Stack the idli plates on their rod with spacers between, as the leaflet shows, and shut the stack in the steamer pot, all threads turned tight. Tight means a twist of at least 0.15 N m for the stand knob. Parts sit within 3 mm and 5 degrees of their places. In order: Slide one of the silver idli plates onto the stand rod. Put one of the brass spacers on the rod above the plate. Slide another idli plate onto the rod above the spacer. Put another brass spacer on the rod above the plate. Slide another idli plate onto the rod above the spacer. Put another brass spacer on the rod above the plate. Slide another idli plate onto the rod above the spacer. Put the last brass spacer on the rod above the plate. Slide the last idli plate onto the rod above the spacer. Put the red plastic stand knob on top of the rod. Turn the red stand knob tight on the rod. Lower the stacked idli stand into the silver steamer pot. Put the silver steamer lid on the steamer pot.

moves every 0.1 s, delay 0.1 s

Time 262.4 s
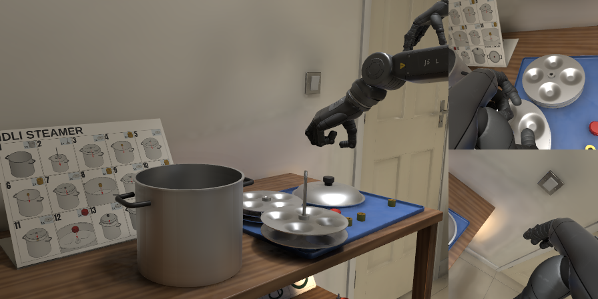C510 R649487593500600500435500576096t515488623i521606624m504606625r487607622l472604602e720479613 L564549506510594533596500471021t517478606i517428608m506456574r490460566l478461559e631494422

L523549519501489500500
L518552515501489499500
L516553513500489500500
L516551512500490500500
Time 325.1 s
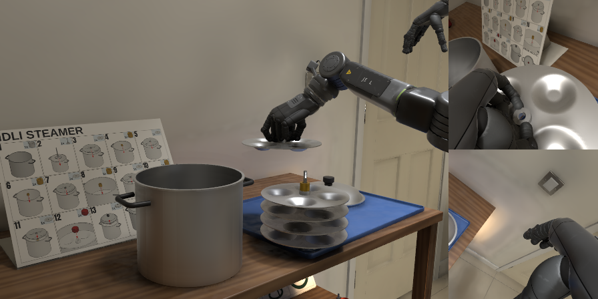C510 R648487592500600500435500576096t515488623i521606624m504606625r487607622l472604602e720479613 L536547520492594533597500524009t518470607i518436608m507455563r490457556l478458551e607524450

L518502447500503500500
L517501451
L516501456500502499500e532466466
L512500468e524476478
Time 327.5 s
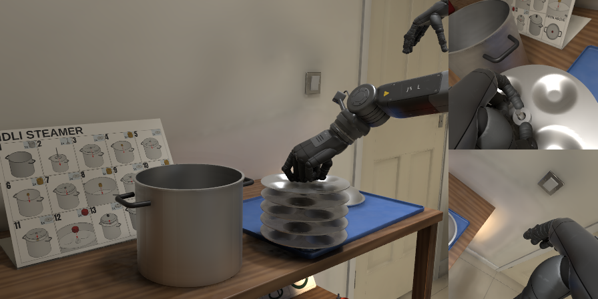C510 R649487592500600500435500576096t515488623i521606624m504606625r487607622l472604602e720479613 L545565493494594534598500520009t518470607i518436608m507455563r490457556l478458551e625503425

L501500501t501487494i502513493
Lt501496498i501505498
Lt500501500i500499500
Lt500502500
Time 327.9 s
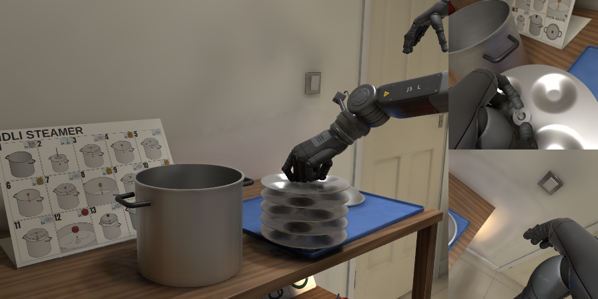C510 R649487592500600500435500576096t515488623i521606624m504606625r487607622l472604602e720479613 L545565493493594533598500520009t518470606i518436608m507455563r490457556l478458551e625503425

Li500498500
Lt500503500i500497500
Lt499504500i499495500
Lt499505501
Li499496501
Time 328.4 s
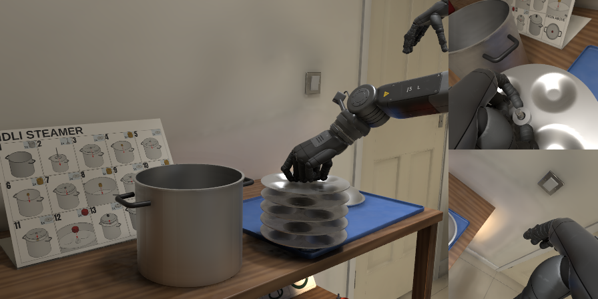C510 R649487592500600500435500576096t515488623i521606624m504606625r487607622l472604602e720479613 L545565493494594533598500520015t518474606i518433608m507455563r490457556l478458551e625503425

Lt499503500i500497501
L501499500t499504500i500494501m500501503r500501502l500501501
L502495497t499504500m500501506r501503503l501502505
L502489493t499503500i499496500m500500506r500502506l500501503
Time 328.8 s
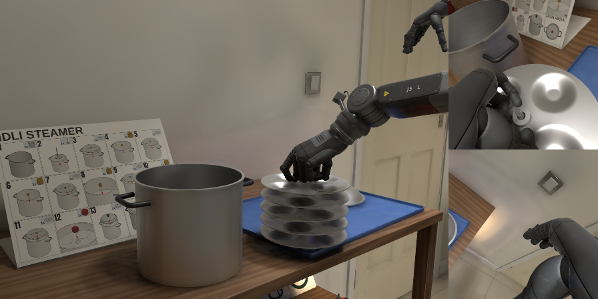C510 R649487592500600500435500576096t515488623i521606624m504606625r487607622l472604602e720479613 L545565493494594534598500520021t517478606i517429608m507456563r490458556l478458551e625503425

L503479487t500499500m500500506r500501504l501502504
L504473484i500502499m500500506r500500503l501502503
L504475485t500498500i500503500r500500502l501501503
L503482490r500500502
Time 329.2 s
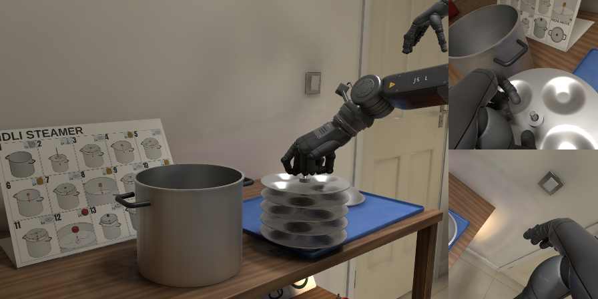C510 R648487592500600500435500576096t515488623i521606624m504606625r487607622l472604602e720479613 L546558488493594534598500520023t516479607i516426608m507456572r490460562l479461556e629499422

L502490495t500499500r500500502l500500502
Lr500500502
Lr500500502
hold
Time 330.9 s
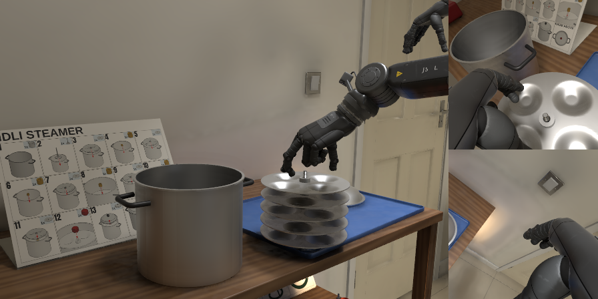C510 R649487592500600500435500576096t515488623i521606624m504606625r487607622l472604602e720479613 L546554486494594533598500520094t517510624i522398625m506403626r490460566l479461559e631497421

hold
Lt499501500
L501496501t499490501i500505501m500505499
L502490502499501500500t500483501i500511501m500511499e499503500
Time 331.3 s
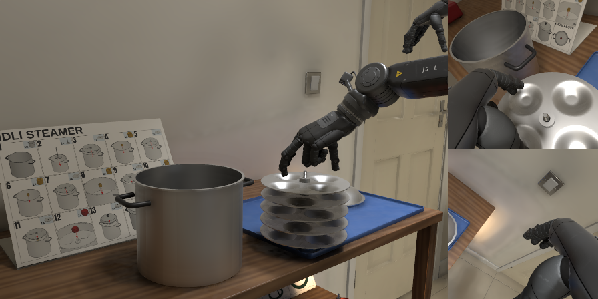C510 R649487592500600500435500576096t515488623i521606624m504606625r487607622l472604602e720479613 L546554486494594533598500520096t515513623i523394624m506394626r490460566l479461559e631497421

L505483508497502500500t500487501i500512501m500512500e497505501
L511479518495502500500t501492501i501511500m500513501
L519482531494503500500t500494501i501511500m500513501
L525489543494504499500t500499498i500511500m500512500
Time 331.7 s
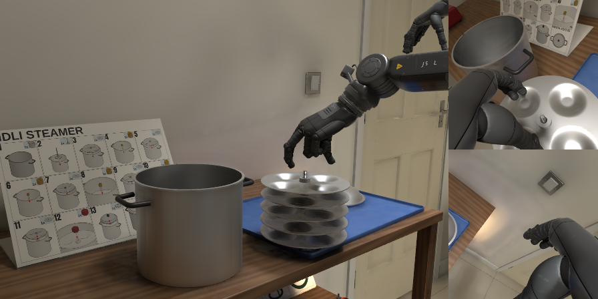C510 R649487592500600500435500576096t515488623i521606624m504606625r487607622l472604602e720479613 L548549488494595530598500518074t515497626i523408626m506408625r490460566l479461559e630499421

L528497550493504499500t500499498i500511500m500512500
L529502551493504499500t500494499i500504500m500505500
L529509550493504500500t500489500i500505500m500504500
L528517547493504500500t500494500i500501500
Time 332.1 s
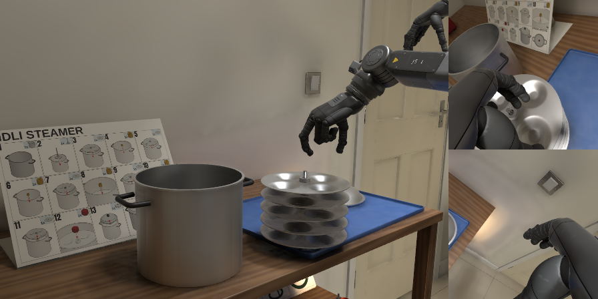C510 R649487593500600500435500576096t515488623i521606624m504606625r487607622l472604602e720479613 L558547506497597522599500513056t515493624i524421626m506422626r490460566l479461559e621507428

L525526543492504499500t500494500i500506500m500506499r500500499l500499500
L522535538492504499500t500499500i500502500m500501500r500499500
L519542532493504499500t500497500i500502500m500501500
L517547527493504500500i500499500m500498500r500500501
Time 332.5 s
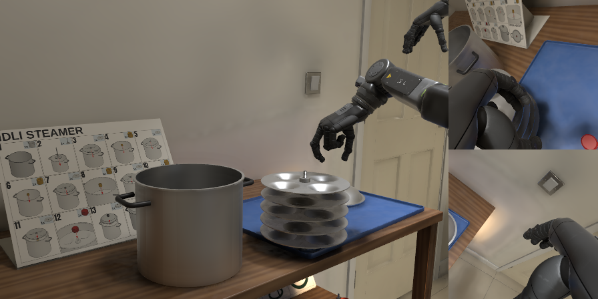C510 R649487593500600500435500576096t515488623i521606624m504606625r487607622l472604602e720479613 L567556523499599512600501508044t515484625i524425626m506426625r490460565l478461559e610523443

L514547523493504500500t500498500
L512545520494504500500e496522521
L510536516496503500500
L508524511497502500500
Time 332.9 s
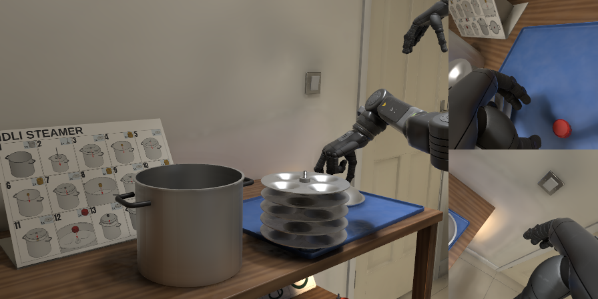C510 R648487593500600500435500576096t515488623i521606624m504606625r487607622l472604602e720479613 L572576532500600503600500502043t515483625i524424626m506424625r490460566l478461559e608534453

L505513506
L503505502
hold
hold
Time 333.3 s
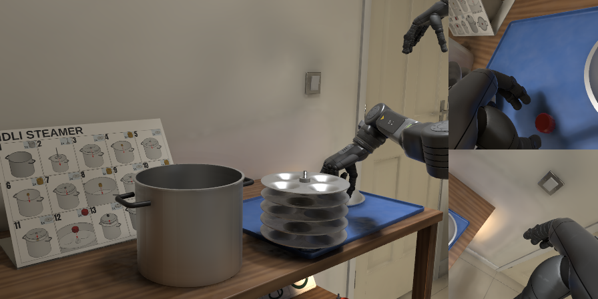C510 R648487593500600500435500576096t515488623i521606624m504606625r487607622l472604602e720479613 L574583535500600500600500500043t515483625i524424626m506424625r490460566l478461559e607538456

hold
hold
L501498499
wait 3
L501504500
L500510501
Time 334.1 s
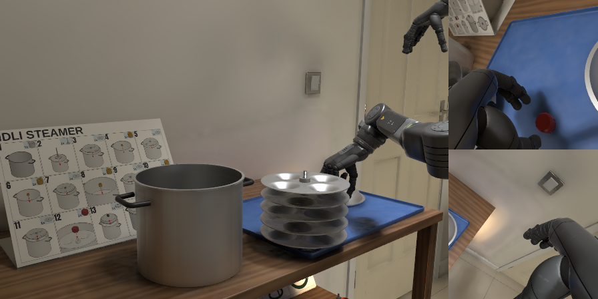C510 R648487593500600500435500576096t515488623i521606624m504606625r487607622l472604602e720479613 L574583535500600500600500500043t515483625i524424626m506424625r490460566l478461559e607538456

L499518502
L499522503
L500521502
L501517501
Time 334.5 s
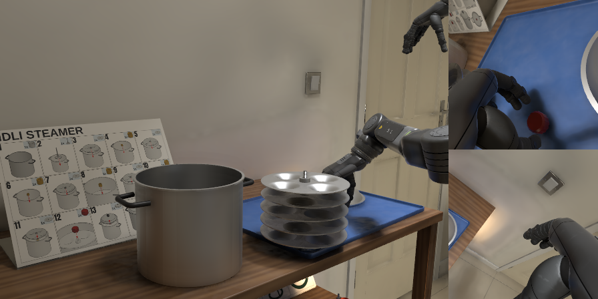C510 R648487593500600500435500576096t515488623i521606624m504606625r487607622l472604602e720479613 L573590536500600500600500500043t515483625i524424626m506424625r490460566l478461559e608540457

L501513500
L501510500
L501506500
hold
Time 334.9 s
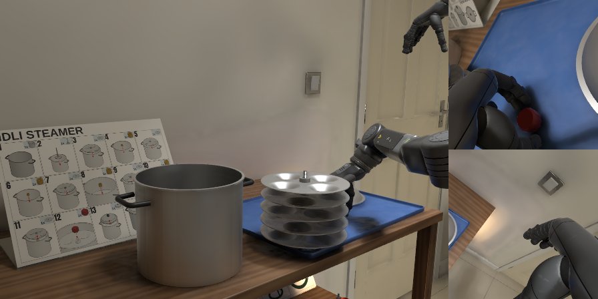C510 R648487593500600500435500576096t515488623i521606624m504606625r487607622l472604602e720479613 L573596536500600500600500500043t515483625i524424626m506424625r490460566l478461559e608542457

hold
L502498500t500497500i500504500m500503500
Lt500491500i500509500m500508500
Lt500488500i500511500m500512500
Lt500495499i500503499m500502499r500500499
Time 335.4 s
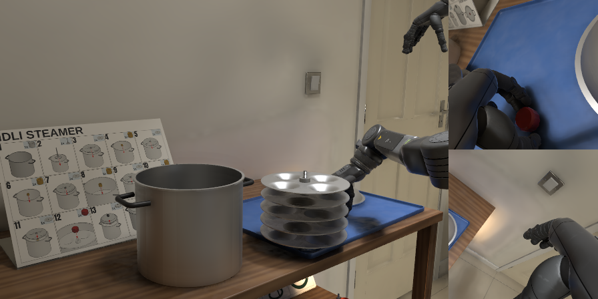C510 R648487593500600500435500576096t515488623i521606624m504606625r487607622l472604602e720479613 L573596536500600500600500500036t515479625i524429626m506428625r490460566l478461559e609543457

Lt501491497i499505498m500503498r500500497l501500498
Lt501485495i499508497m500505497
L501498500t501485496i499509498m500507498r500500497l501500497
L501493500r500500497
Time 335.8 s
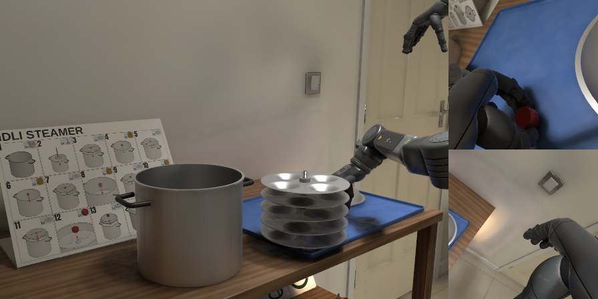C510 R648487593500600500435500576096t515488623i521606624m504606625r487607622l472604602e720479613 L573596536500600500600500500025t515473623i524432625m506433624r490460564l479460558e609543457

L502486500i498509498r500500497l500500498
L503478500r500500497l500500498
L506471501r500500497l500500498
L511461503
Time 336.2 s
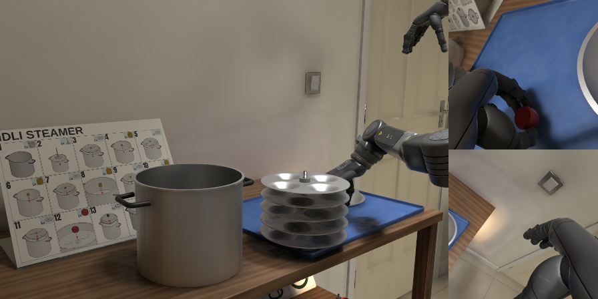C510 R648487593500600500435500576096t515488623i521606624m504606625r487607622l472604602e720479613 L574592536500600500600500500025t515473624i524433625m506433624r490460560l479460555e608541457

L515453504r500499498l500499498
L517449505
L518448505e493488512
L519447506r499499499l500499499e492488515
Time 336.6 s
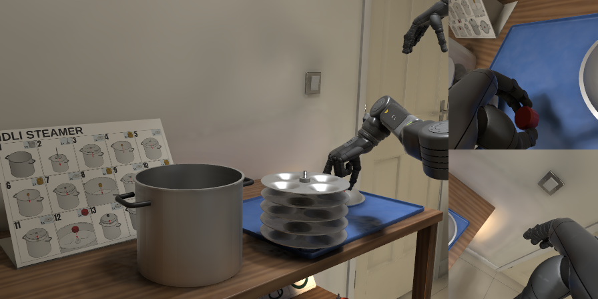C510 R648487593500600500435500576096t515488623i521606624m504606625r487607622l472604602e720479613 L578576537500600500600500501025t515473624i524433625m506433624r490459558l479459552e606538459

L519447505e492485517
L517451505e492480517
L515456504t502486497r500499499e492474513
L512468503e494476508
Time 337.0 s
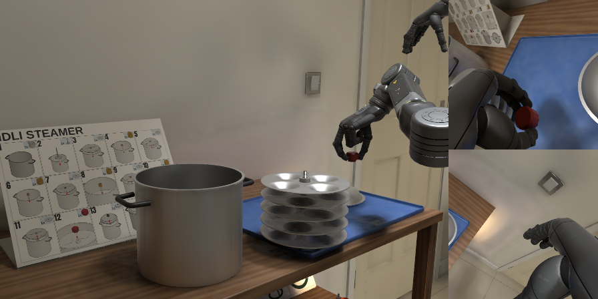C510 R648487593500600500435500576096t515488623i521606624m504606625r487607622l472604602e720479613 L585556540500600500600500500025t515473624i524433625m506433624r490459557l478459552e603532465

L508479502e496479503
L504490501
L502495500
hold
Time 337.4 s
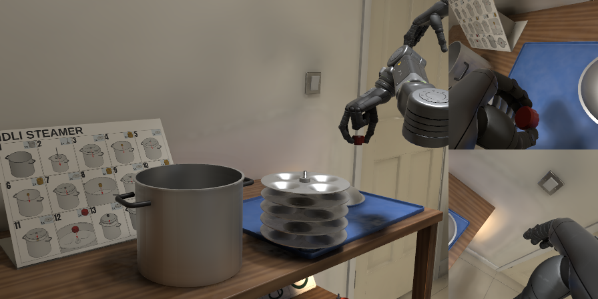C510 R648487593500600500435500576096t515488623i521606624m504606625r487607622l472604602e720479613 L588546541500600500600500500025t515473624i524433625m506433624r490458556l478458551e601524467

hold
B499502499
B496507497
B493514493
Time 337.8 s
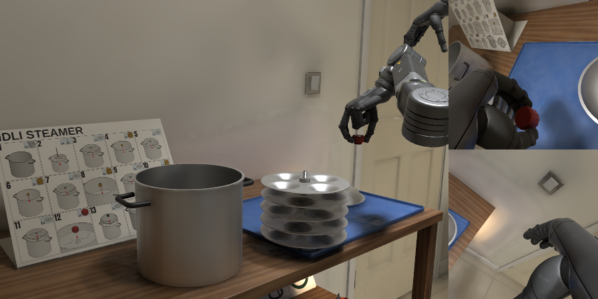C510 R649487593500600500435500576096t515488623i521606624m504606625r487607622l472604602e720479613 L588546541500600500600500500025t515473624i524433625m506433624r490458556l478458551e601524467

B489521489
B485529486
B481536483
B478542479
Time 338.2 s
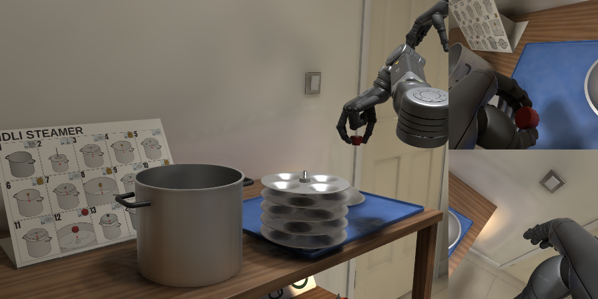C510 R647487585500600500438500579096t515488623i521606624m504606625r487607622l472604602e719479604 L585546535500600500600500497025t515473624i524433625m506433624r490458556l478458551e596524462

B476546476
B474551474
B472555473
B470558471
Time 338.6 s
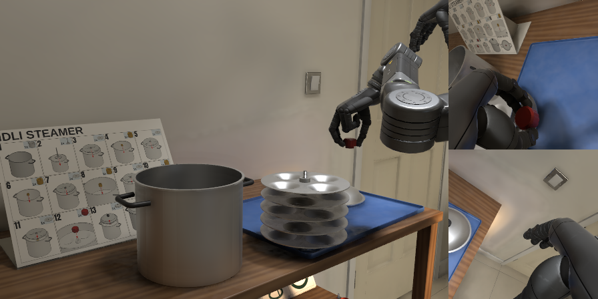C510 R643487569500600500444500583096t515488623i521606624m504606625r487607622l472604602e717479584 L577546524500600500599500490025t515473624i524433625m506433624r490458556l478458551e584524451

B469561470
B469562470
B469561470
B469560470
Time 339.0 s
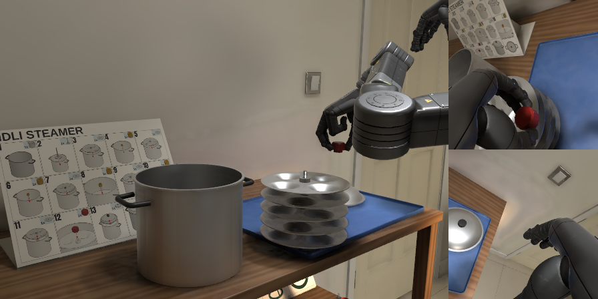C510 R636487549500600500451500587096t515488623i521606624m504606625r487607622l472604602e711479559 L566546510500600500598500481025t515473624i524433625m506433624r490458556l478458551e568524437

B470559471
B472555473
B474551474
B476547477
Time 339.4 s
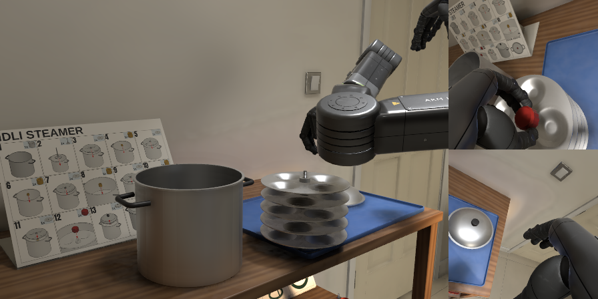C510 R628487532501600500459500591096t515488623i521606624m504606625r487607622l472604602e704479534 L555546498500600500596500473025t515473624i524433625m506433624r490458556l478458551e550524426

B478542479
B481536482
B485529485
B489522489
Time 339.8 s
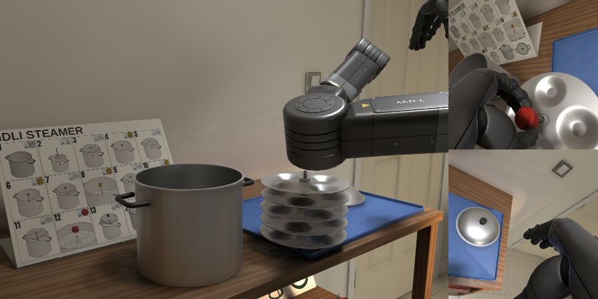C510 R622487520501600500465500594096t515488623i521606624m504606625r487607622l472604602e697479517 L547546491500600500594500467025t515473624i524433625m506433624r490458556l478458551e537524419

B492514493
B496507497
hold
hold
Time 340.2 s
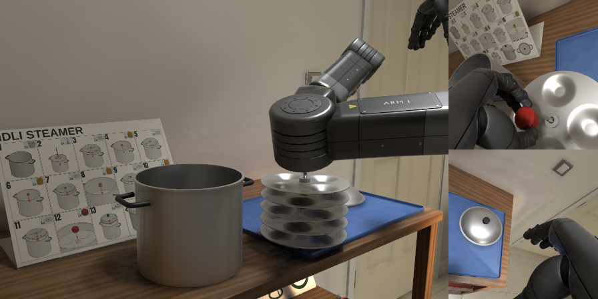C510 R620487516500600500466500594096t515488623i521606624m504606625r487607622l472604602e694479511 L544546489500600500594500465025t515473624i524433625m506433624r490458556l478458551e531524416

hold
hold
hold
hold
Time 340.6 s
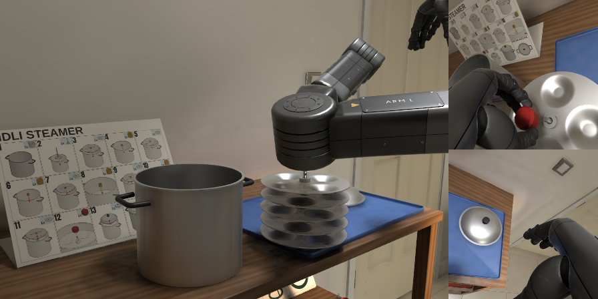C510 R620487517500600500466500594096t515488623i521606624m504606625r487607622l472604602e694479511 L545546489500600500594500465025t515473624i524433625m506433624r490458556l478458551e531524416

hold
hold
hold
hold
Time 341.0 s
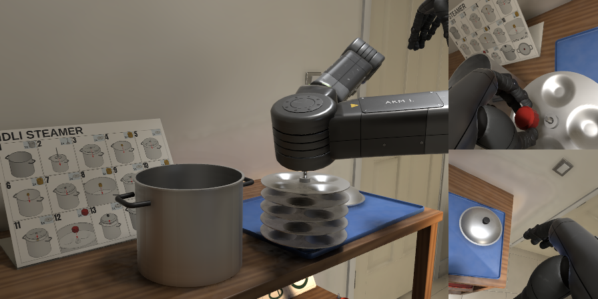C510 R620487517500600500466500594096t515488623i521606624m504606625r487607622l472604602e694479511 L545546489500600500594500465025t515473624i524433625m506433624r490458556l478458551e531524416

hold
hold
hold
L502503503
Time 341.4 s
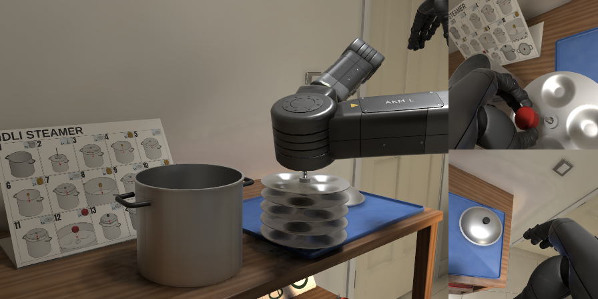C510 R619487517500600500466500594096t515488623i521606624m504606625r487607622l472604602e694479511 L544546489500600500594500465025t515473624i524433625m506433624r490458556l478458551e531524416

L503509506t500486496i499508498m500506498r500499499l500500499e500500501
L504514508e500498502
R501499499 L504515507e500499501
L503513504
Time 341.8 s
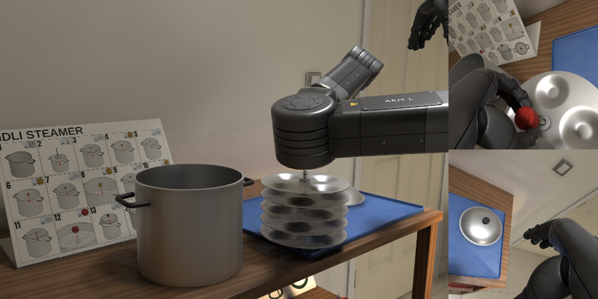C510 R620487517500600500466500594096t515488623i521606624m504606625r487607622l472604602e694479511 L545551492500600500594500465025t514473624i524433625m506433624r490457556l478458551e532524417

L502511501
L501508499
L501506499
L502503499
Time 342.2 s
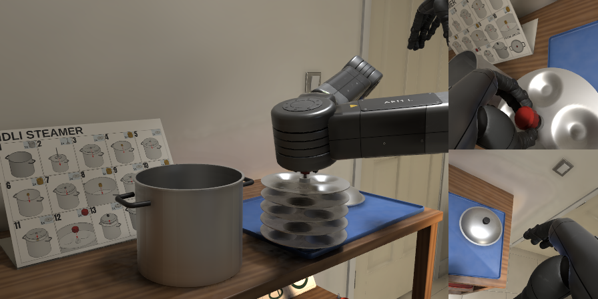C510 R619487517500600500466500594096t515488623i521606624m504606625r487607622l472604602e694479511 L545555492500600500594500465025t514473624i524433625m506433624r490457556l478458551e532525417

L502501499500502500500
L502499499500512500500
L502498499500524500500t502486496m500507497
L501499498500540500500t502492498i499506499m500505498
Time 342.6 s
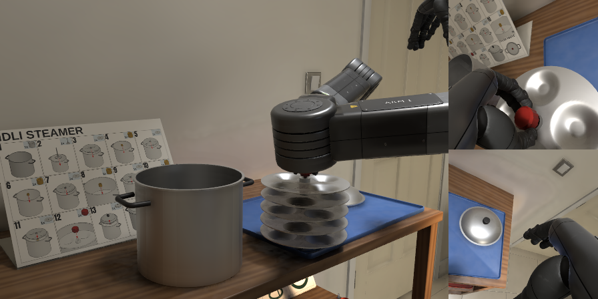C510 R619487517500600500466500594096t515488623i521606624m504606625r487607622l472604602e694479511 L545556492500600500590500456025t514473624i524433625m506433624r490457556l478458551e531525415

L501499498500552500500
L501499498500557500500t502490497
L502499498501556499500t501487497i499509498m500506498
L501499498501553499500t500487497m500507498
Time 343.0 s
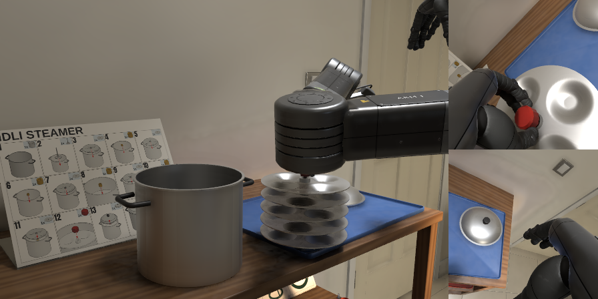C510 R619487516500600500466500594096t515488623i521606624m504606625r487607622l472604602e694479511 L545556492500600499542499409025t516473624i524432626m506433624r490457556l478458551e530521398

L501499498501552499500
L500499498500551500500m500508497
L500499498500552500500
L500499498500553500500
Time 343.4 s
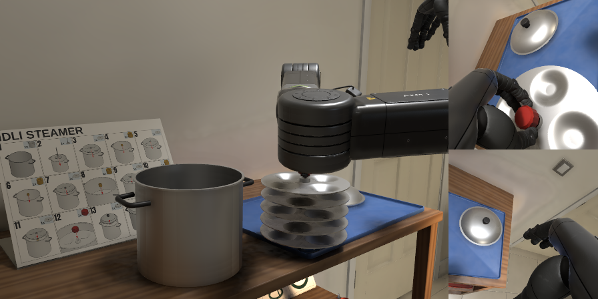C510 R619487517500600500466500594096t515488623i521606624m504606625r487607622l472604602e694479511 L545556492499600500473500404025t515472624i524432626m506433624r490457556l478458551e531520393

L500499499500556499500
L500499499499559499500
L500499499499561500500e505508556
L500499499500558500500t501491498i499507498m500505498
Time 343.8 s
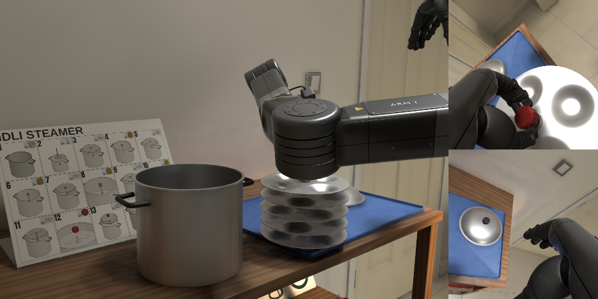C510 R619487517500600500466500594096t515488623i521606624m504606625r487607622l472604602e694479511 L544556492500600500414500449025t515472624i524432626m506433624r490457556l478458551e531525406

L500499499500548500500t500497500i500502500m500502500
L501499499500533500500t500501500i500499500m500499500
L500499499500507501500t500501500i500498500m500499500
L500499498499482501500t500502500i500498500m500499500e496498483
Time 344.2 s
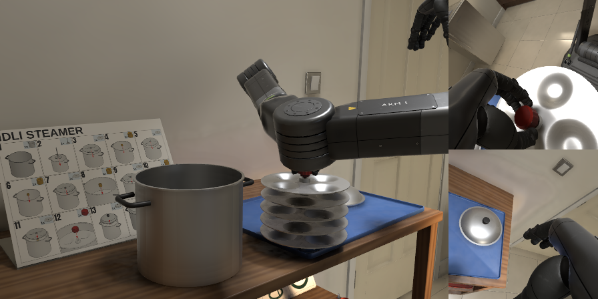C510 R620487517500600500466500594096t515488623i521606624m504606625r487607622l472604602e694479510 L544556492501600500400501504028t515473624i525431626m506431625r490457556l478458551e533526424

L501499497499459501500t500503500i500498500m500498500
L502499498500446501500t500504500i500497500m500498500
L502499499501440500500m500499499
L503498500501439500500
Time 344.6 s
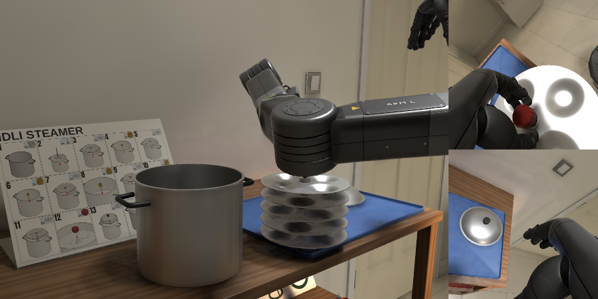C510 R619487516500600500466500594096t515488623i521606624m504606625r487607622l472604602e694479510 L544556492499600499413499452035t515477624i525427626m506426625r490457556l478458551e531525412

L503498501501441500500
L504497501501444500500
L504498500502447500500r500500501
L503498500502448500500t500501500i499500500r500501502l500501501
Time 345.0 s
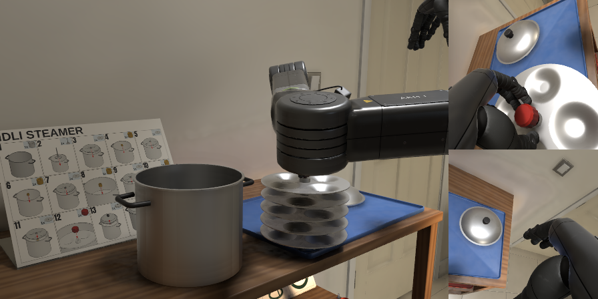C510 R619487517500600500466500594096t515488623i521606624m504606625r487607622l472604602e694479511 L544556492500600499471498404036t515477624i525426626m506427624r490457556l478458551e531521395

L502498501501448500500t500502500m500500501r500502506l501502505
L502498501501447500500r500501504l501501504e499501515
L502498501501445500500r500501506l501501506
L502498501500443500500r500501505
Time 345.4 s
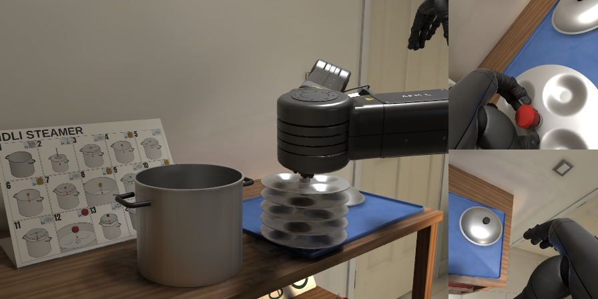C510 R619487516500600500466500594096t515488623i521606624m504606625r487607622l472604602e694479511 L545556492500600500541500409038t515479624i524426626m506427625r490459561l479460555e531520394

L501498501500444500500t500497500i500506499m500504500r500501505l500501504
L501498501500453501500t500496500m500505500l500500502
L501499500499470501500t500496500i500506500m500505500r500500501
L502499499499496501500t500501500i500504500m500505500
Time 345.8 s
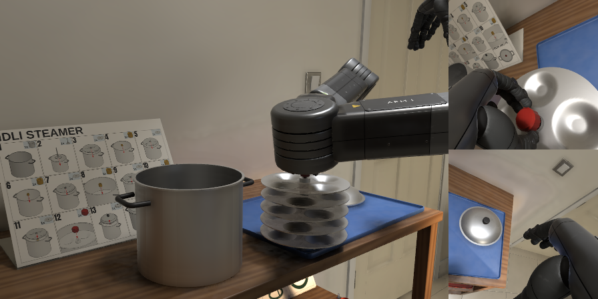C510 R619487517500600500466500594096t515488623i521606624m504606625r487607622l472604602e694479511 L544556492500600501590500455031t514477624i524432625m506431625r490460566l479461559e531525411

L502499499499520500500i500504500m500505500
L501500499499542500500i500505500m500505500
L502500499499554500500i499500500m500505500
L503499498500558500500t501495499i499502499m500501499r500500499
